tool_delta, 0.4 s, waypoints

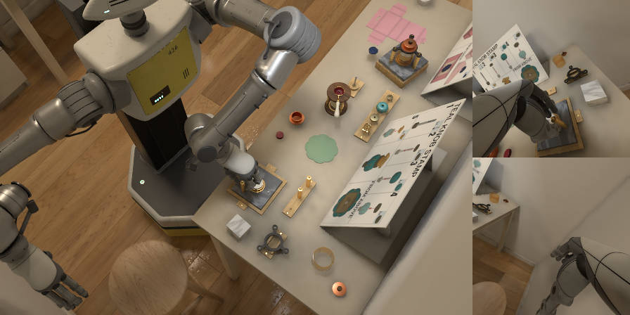R -488 1058 222, 0 100 0, 71 0 -70, 104, tips 9 -10 133, 25 112 135, 7 113 135, -11 113 131. L -81 1220 522, 0 100 0, -92 0 39, 20, tips 16 -32 134, 26 -68 135, 7 -69 136, -11 -44 72. Base. Camera 1301, -7 89 44, 100 8 0

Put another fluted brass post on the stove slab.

R500500500500500500500 L490465462500500492507t499503500i500496500m500496500r500500500 B500500500
